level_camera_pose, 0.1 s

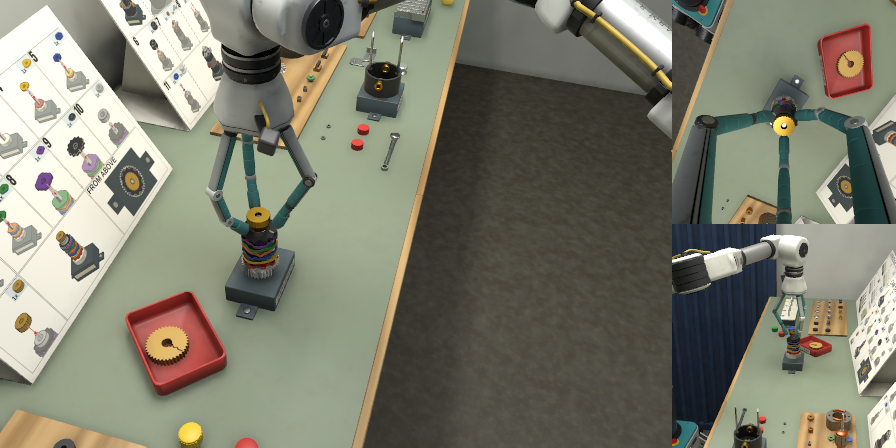R -70 517 560, 0 100 0, -97 0 24, 35, tips 0 -24 199, 21 12 199, -20 12 199. Base. Camera 643, 4 68 73, 100 -5 0
R483629390500600500403500524035t500500500i500500500m500500500 B500500500

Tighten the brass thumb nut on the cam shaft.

R482629390500600500407500463035m501500500
